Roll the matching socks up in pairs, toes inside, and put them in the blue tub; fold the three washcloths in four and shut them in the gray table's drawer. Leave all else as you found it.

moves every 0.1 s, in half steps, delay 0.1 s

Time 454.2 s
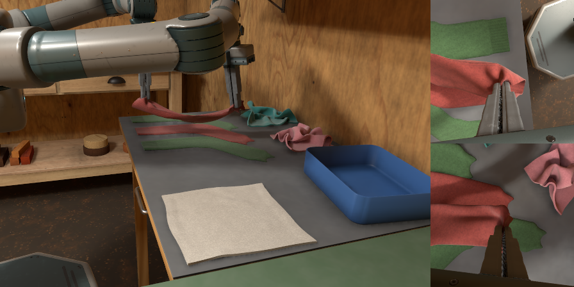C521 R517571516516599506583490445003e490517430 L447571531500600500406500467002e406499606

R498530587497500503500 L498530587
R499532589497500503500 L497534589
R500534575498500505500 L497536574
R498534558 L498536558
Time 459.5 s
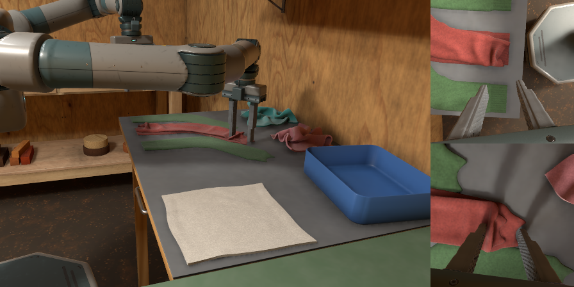C521 R522599525500600500583500445054e492532445 L433570557504600492414500449048e382502631

hold
hold
hold
hold
R491496504501500502500
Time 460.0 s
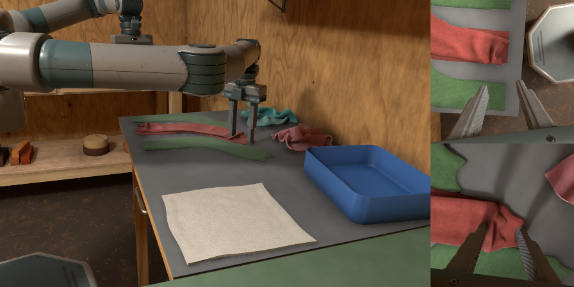C521 R522599525500600500583500445054e492532445 L433570557504600492414499449048e382502631

R485494507503500505500
R484494508505500506500
R487496506505500506500
R492504502
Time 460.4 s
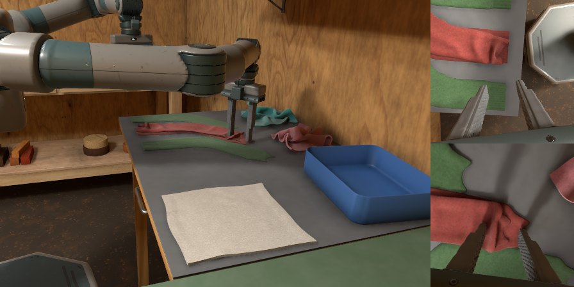C521 R521599526497600502583504445054e492533445 L433570557504600492414499449048e382502631

R494510501
R496510500
R498506501
hold
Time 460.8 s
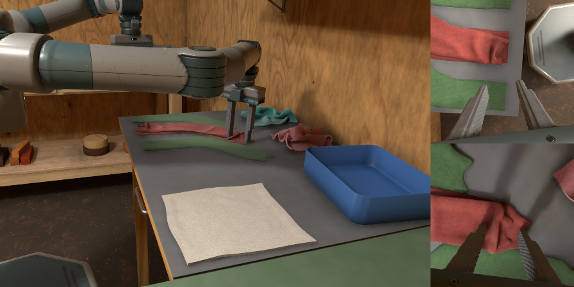C521 R520600526496600503583505445054e492534445 L433570557504600492414499449048e382502631

hold
R496500502500500500494
R495500503500500500488
R493500503499500498500
R491500504499500498494
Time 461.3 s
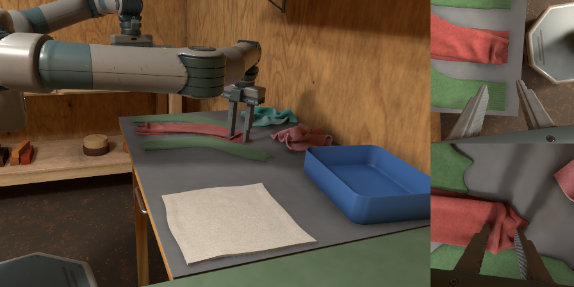C521 R520601527496600503583505445042e492534445 L433570557504600492414499449048e382502631

R491500504
R491500504499500498493
R491500504
R492500502499500498495
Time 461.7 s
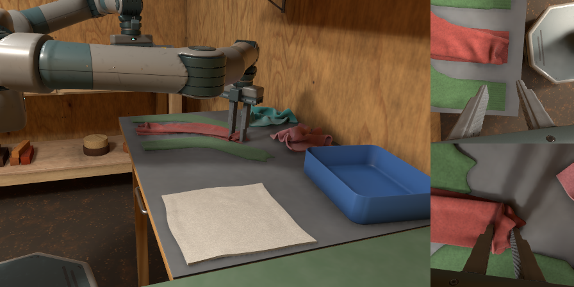C521 R519600527497600502583504445029e492533446 L433570557504600492414499449048e382502631

R491500504499500498500
R492500502497500499494
R491500504497500499500
R493500503497500499494
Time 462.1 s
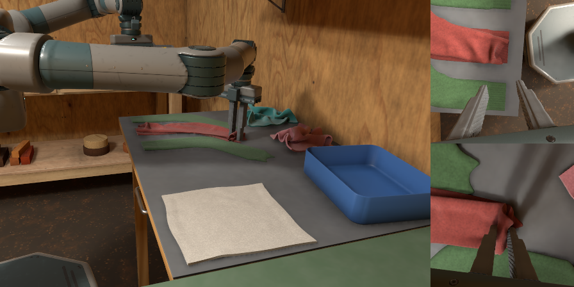C521 R518600528498600502583503445018e492533446 L433570557504600492414499449048e382502631

R491500504499500498500
R493500503498500496496
R491500504
R491500504499500498495
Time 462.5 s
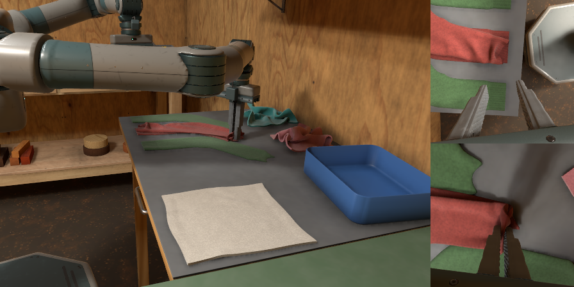C521 R517600529499600501583502445007e492533447 L433570557504600492414499449048e382502631

R491500504499500498500
R493500503
hold
hold
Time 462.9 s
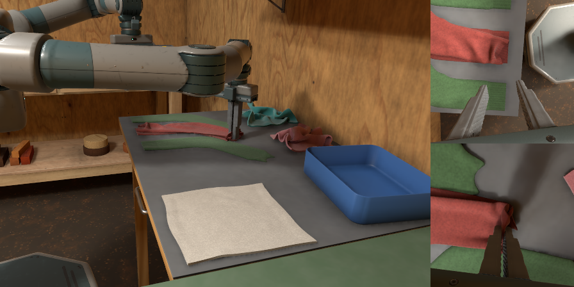C521 R516600529500600500583500445005e492533447 L433570557504600492414499449048e382502631

hold
hold
hold
R495492503493500490500
R493484503485500478500
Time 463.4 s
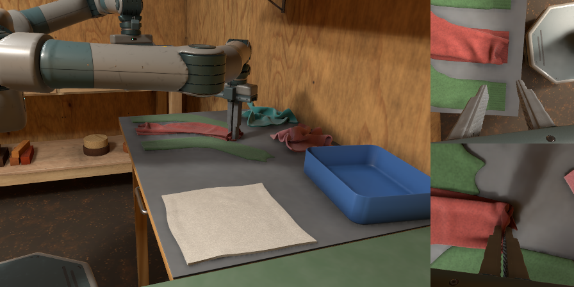C521 R516600529501600500583499445005e492533447 L433570557504600492414499449048e382502631

R491478504479500470500
R493476503478500466500
R495482503478500466500e494466545
R493486503478500466500e493474552
